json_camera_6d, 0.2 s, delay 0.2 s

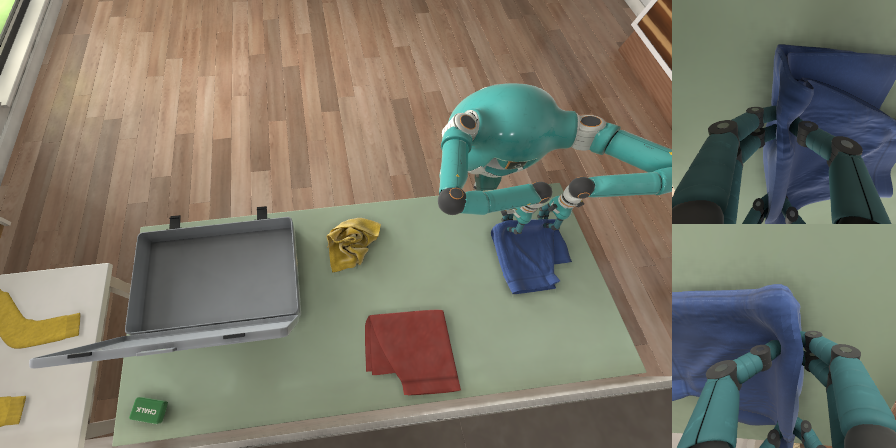R 683 10 1333, 1 49 87, -12 -86 49, 4, tips 0 -10 143, 12 11 145, -12 12 145. L 831 -5 1341, 1 50 87, 13 86 -50, 3, tips 0 11 143, 12 -10 145, -12 -9 145. Base. Camera 1269, 0 -42 -91
{"right": {"position": [0.683, 0.010, 1.333], "rotation": [-0.993, 0.109, -0.053, -0.121, -0.864, 0.488], "gripper": 0.004, "thumb": [0.000, -0.010, 0.143], "index": [0.012, 0.011, 0.145], "middle": [-0.012, 0.012, 0.145]}, "left": {"position": [0.831, -0.005, 1.341], "rotation": [0.991, -0.119, 0.055, 0.131, 0.858, -0.497], "gripper": 0.003, "thumb": [0.000, 0.011, 0.143], "index": [0.012, -0.010, 0.145], "middle": [-0.012, -0.009, 0.145]}, "base": [0.000, 0.000, 0.000]}

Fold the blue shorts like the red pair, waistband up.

{"right": {"position": [0.682, 0.009, 1.351], "rotation": [-0.993, 0.109, -0.053, -0.121, -0.865, 0.486], "gripper": 0.000, "thumb": [0.000, 0.010, 0.132], "index": [0.012, -0.006, 0.137], "middle": [-0.012, -0.007, 0.137]}, "left": {"position": [0.830, -0.007, 1.359], "rotation": [0.991, -0.120, 0.056, 0.132, 0.858, -0.497], "gripper": 0.000, "thumb": [0.000, -0.011, 0.131], "index": [0.012, 0.008, 0.137], "middle": [-0.012, 0.006, 0.137]}, "base": [0.000, 0.000, 0.000]}
